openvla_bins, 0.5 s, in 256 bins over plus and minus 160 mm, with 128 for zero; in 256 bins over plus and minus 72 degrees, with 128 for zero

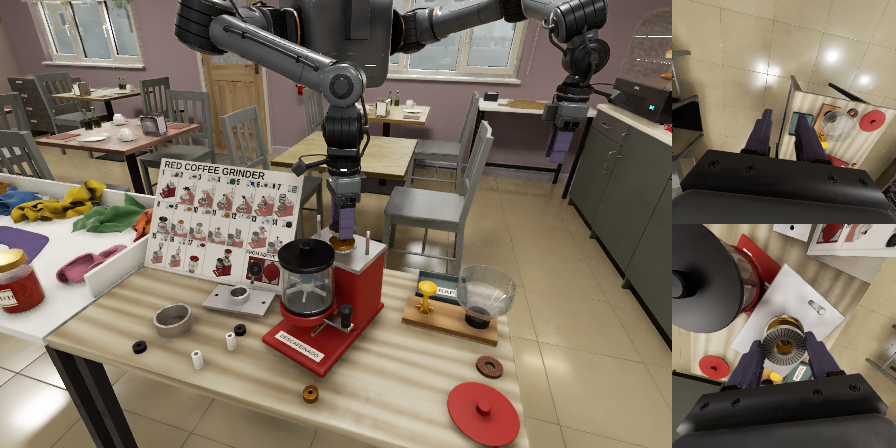R 13 4 769, -1 89 47, -23 -45 86, 57. L 513 -162 835, -1 88 47, -29 45 -85, 34. Base. Camera 1344, 1 -88 -47

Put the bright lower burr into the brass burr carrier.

128 135 131 128 128 129 138 128 128 128 128 128 128 91 128 128 128
